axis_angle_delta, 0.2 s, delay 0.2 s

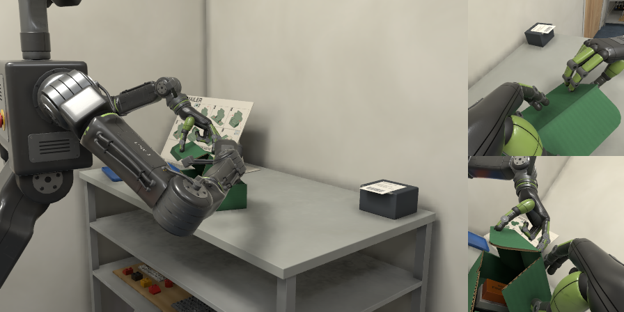R 483 -57 130, 33 68 -66, 38 54 75, 44, tips 15 17 124, 23 76 126, 6 76 125, -10 40 66, -22 39 59. L 475 57 161, -24 -32 -92, -85 53 4, 80, tips 15 2 125, 24 -93 126, 7 -93 125, -10 -40 66, -22 -39 60. Base. Camera -220 -1234 442, 53 83 -20, 84 -54 0

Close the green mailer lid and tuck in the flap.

right position: 0.0 0.0 0.0; thumb: 0.0 0.0 0.0; index: 0.0 0.0 0.0; ring: 0.0 0.0 0.0; little: 0.0 0.0 0.0
left position: -0.5 0.4 -0.8; rotation: -0.11 -0.86 -0.50 5.6; gripper: 7.0; thumb: 0.0 -0.5 0.0; index: 0.0 0.4 0.0; middle: 0.0 0.4 0.0; ring: 0.0 0.0 0.0; little: 0.0 0.0 0.0
base: 0.0 0.0 0.0
